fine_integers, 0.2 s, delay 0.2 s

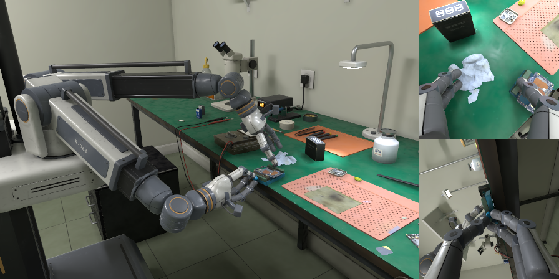R 470 -474 15, 98 21 0, -5 21 -98, 0, tips 0 -7 145, 12 11 146, -12 3 145. L 604 -414 37, 41 -34 -85, -67 -74 -3, 97, tips 0 58 146, 12 -56 147, -12 -56 147. Camera 17 -1100 409, 44 83 -34, 88 -48 -4
47006,-47407,1534,-11589,11655,-8880,0,0,-724,14503,1152,1061,14635,-1152,303,14454,60370,-41426,3718,26715,-10343,7775,9720,0,5796,14553,1151,-5634,14692,-1151,-5634,14693

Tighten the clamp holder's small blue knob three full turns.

47122,-47852,1809,-4645,15052,-1416,0,0,173,14106,1151,408,14378,-1152,107,14344,60408,-41392,3194,26861,-10497,7823,9581,0,5632,14654,1151,-5708,14660,-1152,-5708,14660
